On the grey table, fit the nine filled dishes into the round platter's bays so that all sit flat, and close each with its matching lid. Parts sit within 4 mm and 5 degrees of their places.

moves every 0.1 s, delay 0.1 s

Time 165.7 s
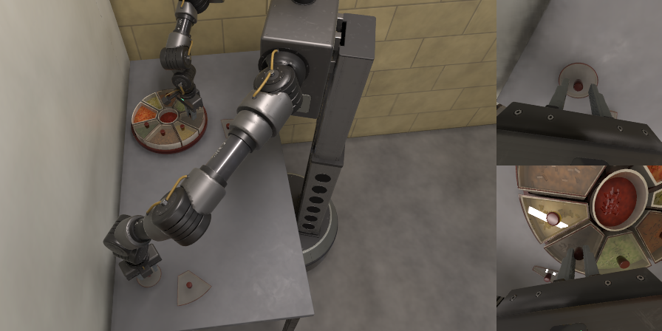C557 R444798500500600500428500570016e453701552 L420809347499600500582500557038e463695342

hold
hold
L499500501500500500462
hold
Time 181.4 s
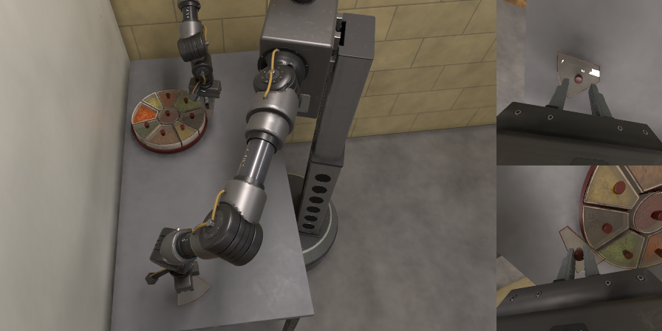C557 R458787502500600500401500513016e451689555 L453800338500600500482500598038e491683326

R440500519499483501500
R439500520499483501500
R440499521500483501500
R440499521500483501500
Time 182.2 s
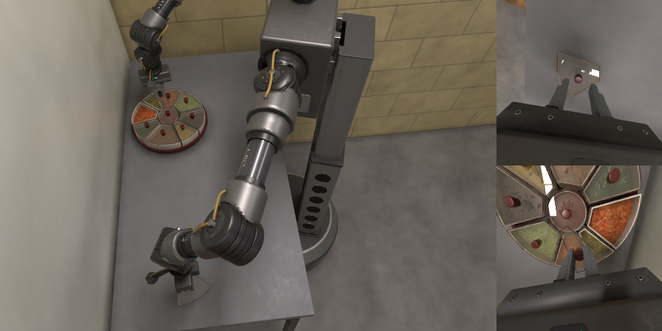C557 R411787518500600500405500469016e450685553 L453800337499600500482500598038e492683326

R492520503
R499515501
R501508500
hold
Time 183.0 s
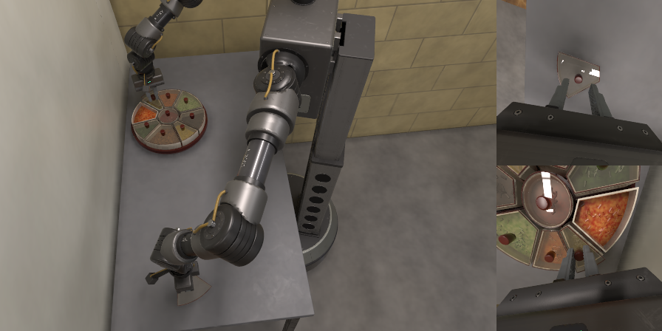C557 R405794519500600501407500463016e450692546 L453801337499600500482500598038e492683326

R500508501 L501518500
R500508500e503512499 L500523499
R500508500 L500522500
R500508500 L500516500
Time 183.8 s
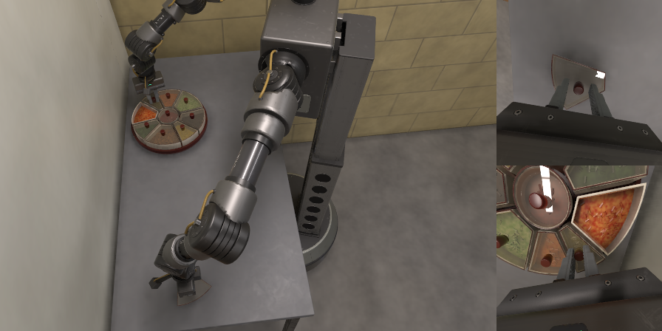C557 R405798520500600500407500463016e451697545 L453811337499600500482500598038e485688329

hold
hold
hold
hold
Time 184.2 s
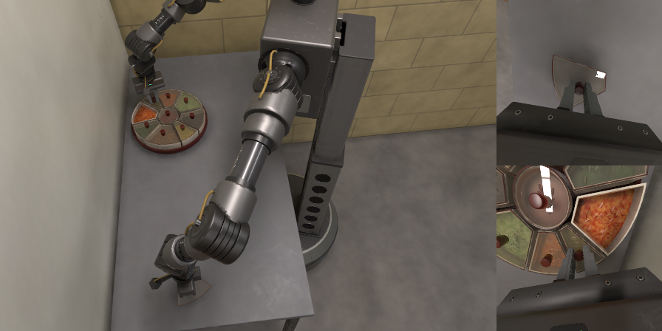C557 R405798520500600501407500463016e451697545 L453811337499600500482500598016e485688329

hold
hold
hold
R501503500500500500512
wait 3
R500498500500500500516 L500496500
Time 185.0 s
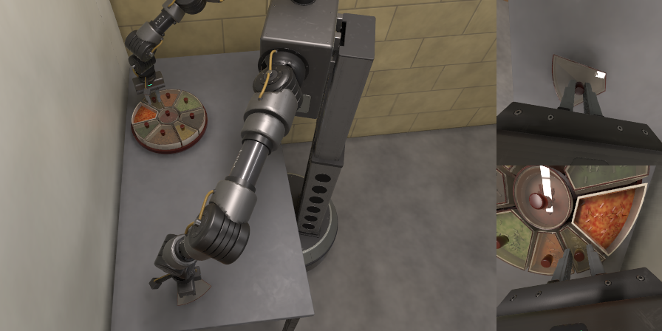C557 R405799520500600500407500463028e451697545 L453811337499600500482500598016e485688329

R500492500 L500490500
R500480503 L499479501
R501466507 L500466501
R502465522 L500455504500501500500
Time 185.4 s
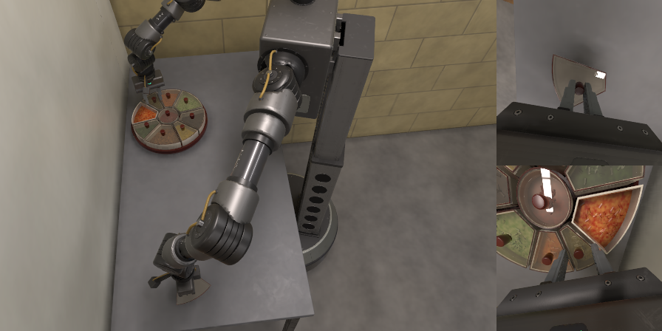C557 R405795520500600500407500463044e451694547 L453807337499600500482500598016e488686328

R503476542 L498450511500504500500
R504490560 L493458526500510500500
R504498567 L486474544500516499500
R503500567 L481489557500521499500
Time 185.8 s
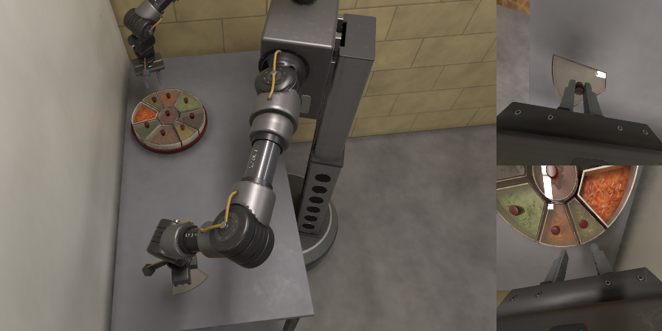C557 R406785534499600501407500463044e451685562 L452790341498600500488499599016e497681325

R502501567 L478497563500524499500
R503500562 L479500563500524500500
R504500557 L480500563500524500500
R504499545 L480499563500524500500e447507528
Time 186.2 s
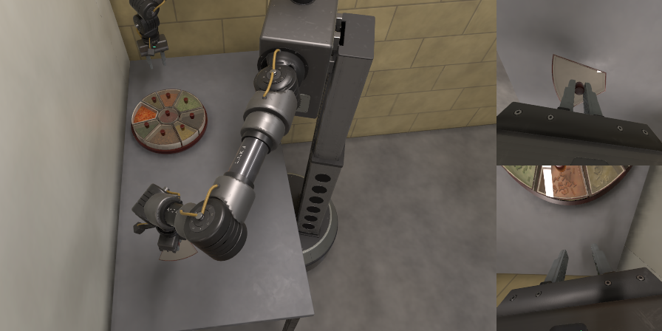C557 R407785560500600500407500463044e456684580 L444787365499600500518500598016e481684330

R502500531 L480499563500524500500e446507534
R501500518 L479500563500524500500e446505539
L480501562500523500500
L480500562500523500500
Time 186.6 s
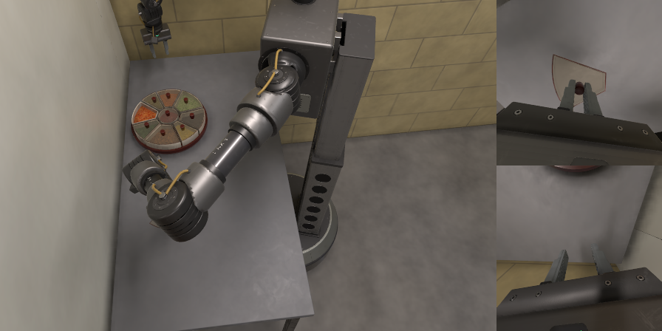C557 R408785574500600500407500463044e459684586 L436787390499600500550500587016e460687343

L480499563500524500500
L480499563500524500500
L480499563500524501500
L480499563500524501500e467501558
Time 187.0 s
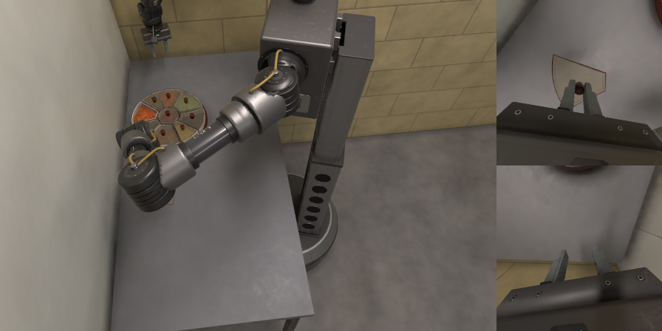C557 R408785574500600500407500463044e459684586 L427787414500600500575500566016e442690363

L480499563500523500500e471500560
R500500500 L480499562500523500500e476500560
L480499562500524500500e480498562
L479499563500524501500
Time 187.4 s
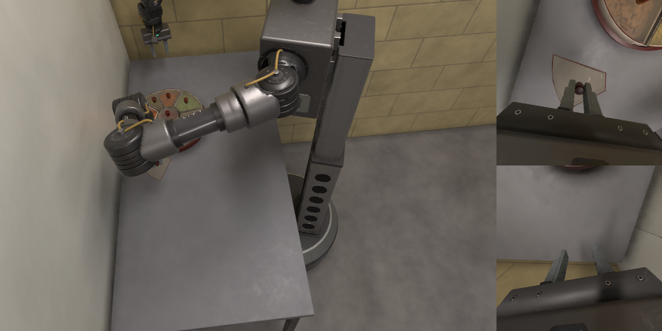C557 R408785574500600500407500463044e459684586 L419787439500600500592500539016e430690386

L480499563500524501500
L480499563500524501500
L480499562500524500500
L480499563500524500500
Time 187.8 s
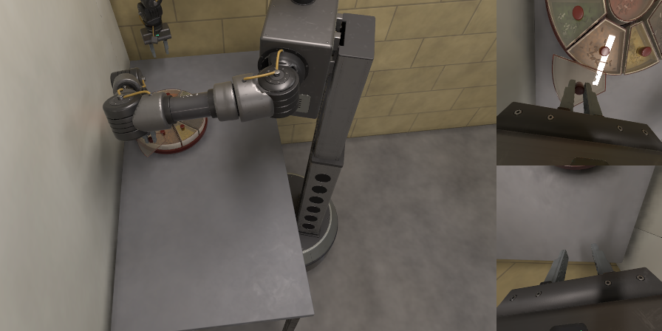C557 R407785574500600500407500463044e459684586 L411786464499600500600501506016e425690412

L480499563500523501500
L480499562500523501500
L480499561500523501500
L483504552500520501500
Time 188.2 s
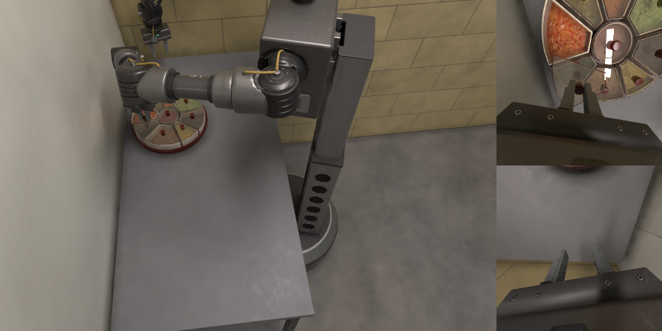C557 R407785574500600500407500463044e459684586 L403786489500600500597500474016e427689441

L489514536500514501500
L493519520501508501500
L496517507
L498510500
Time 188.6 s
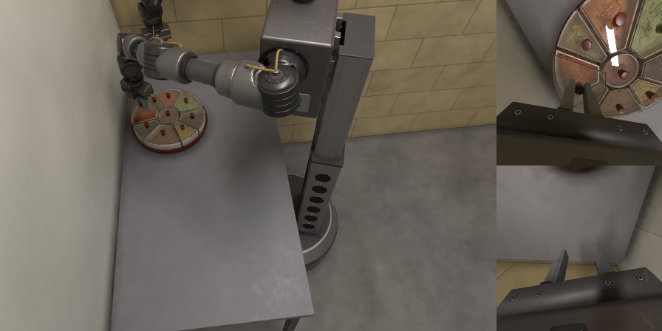C557 R408785575500600500407500463044e459684586 L398790505499600500589501454016e439695465

L500505498
hold
hold
L500500500
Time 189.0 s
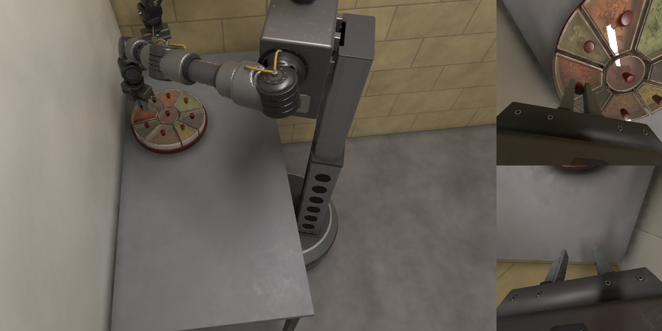C557 R407785574500600500407500463044e459684586 L397793505499600501589501454016e441698467

hold
hold
hold
hold
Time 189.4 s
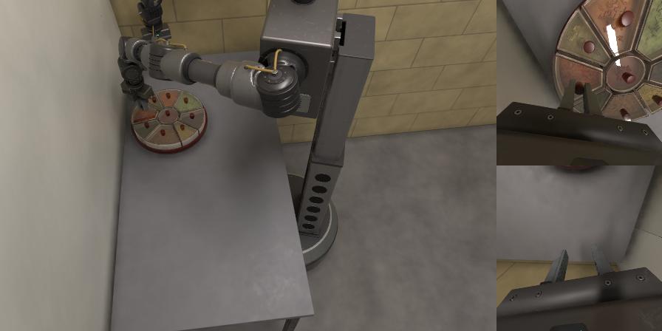C557 R407785574500600500407500463044e459684586 L397793505499600501589501454016e441698467

L500504499
L499508499
L499510499
L500510500
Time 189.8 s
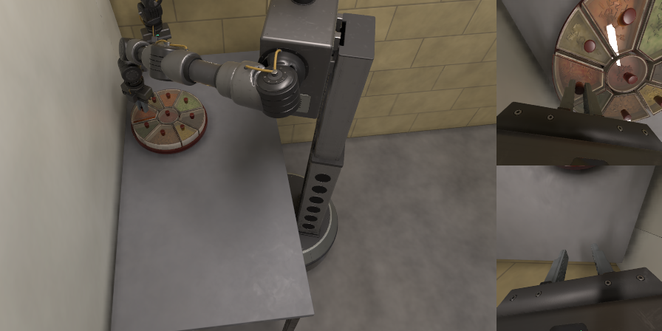C557 R408785574500600500407500463044e459684586 L397795505499600501589501454016e442700468

L501510501
L500508500
L500504500
L500503500
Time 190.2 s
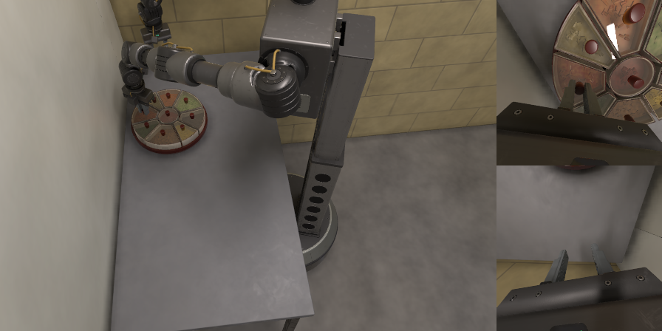C557 R408785574500600500407500463044e459684586 L397798505499600501589501454016e445704470

hold
hold
L500503500500501500512
hold
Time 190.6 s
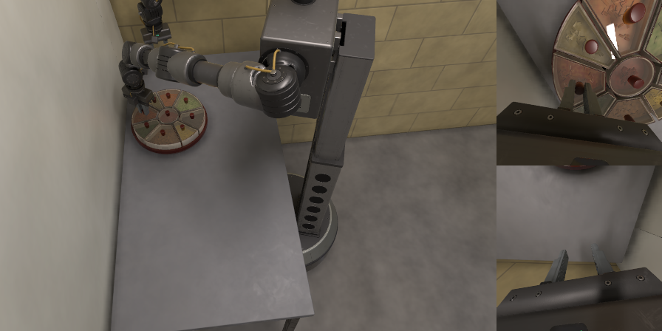C557 R408785574500600500407500463044e459684586 L397798505499600501589501454016e445704470

hold
hold
L499500500500500501516
L499495500
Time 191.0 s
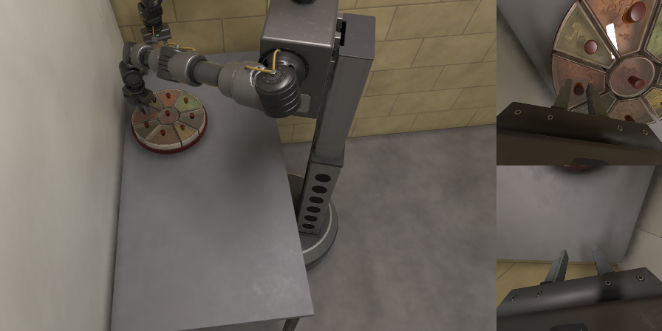C557 R408785574500600500407500463044e459684586 L397799505500600500588501453028e445704471

L500488499
L500475499
L502464498
L504457491500499499500
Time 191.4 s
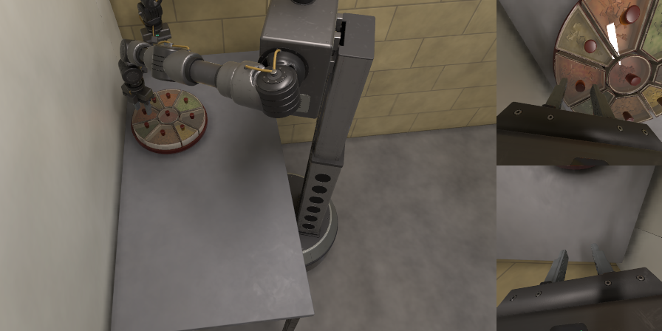C557 R407785574500600500407500463044e459684586 L397794505499600500588501453044e441699467

L508458481500498499500
L513470465500497499500
L518484451500495500540
L521495442500495499540
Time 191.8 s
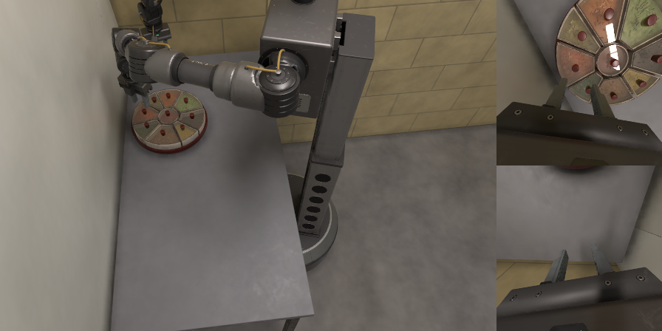C557 R408785575500600500407500463044e459684586 L400779499499600500589501455044e430685450

L523499440500494499540
L523501440500494499540
L524502441499494499533e497495438
L523502442499495499500e501495441
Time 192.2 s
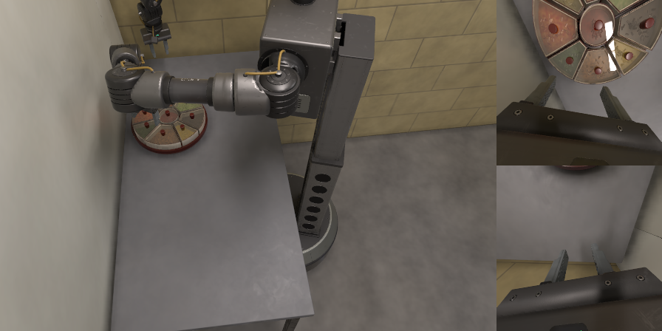C557 R407785574500600500407500463044e459684586 L408778476498600501593502462091e424683423

L523501441500495499500
L523501441500495499500
L523501442500494499500
L520501448499495499500
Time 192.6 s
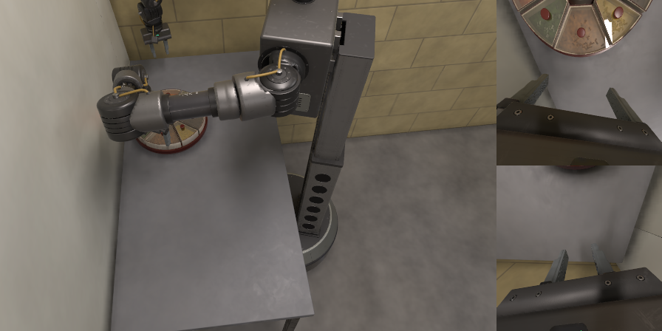C557 R408785574500600500407500463044e459684586 L417778453498600501595502469110e425681399

L517501456499496499500
L512500470
L508500481500498500500
hold
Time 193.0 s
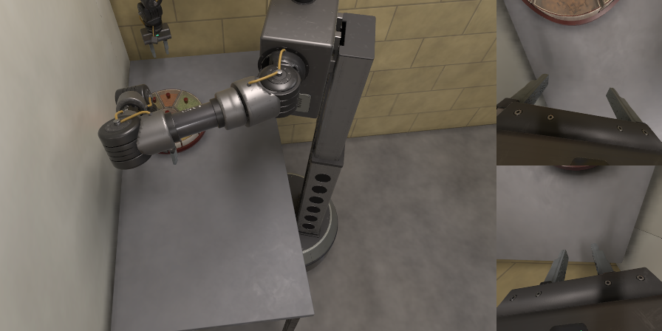C557 R408785574500600500407500463044e459683586 L424778435499600500597501474110e431681382

L501501497
hold
L500500500
hold
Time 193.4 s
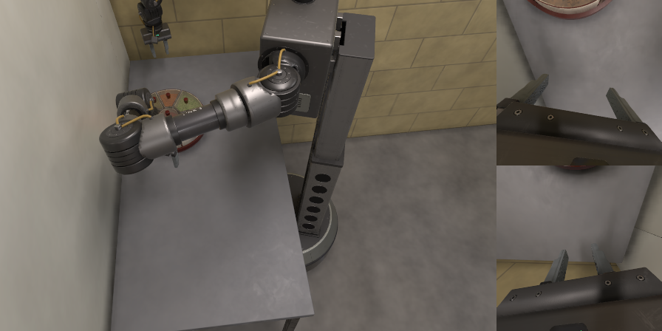C557 R407785574500600500407500463044e459683586 L425778433499600500597501475110e432682379

hold
hold
hold
hold
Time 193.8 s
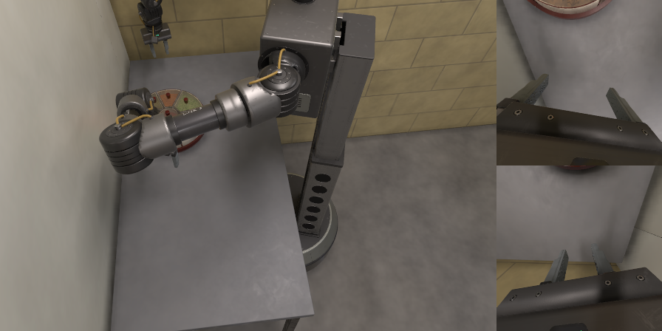C557 R408785574500600500407500463044e459683586 L425778433499600500597501475110e431682379

hold
hold
hold
hold
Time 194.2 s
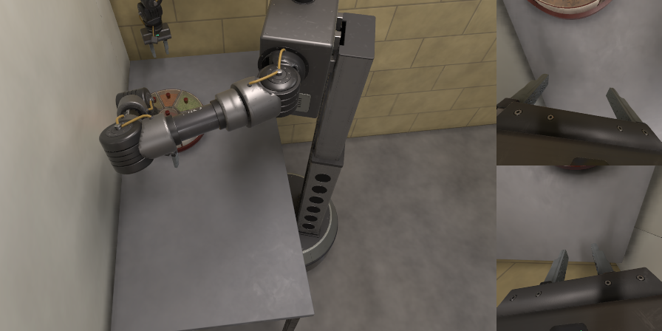C557 R407785574500600500407500463044e459683586 L425778433499600500597501475110e431681379

done
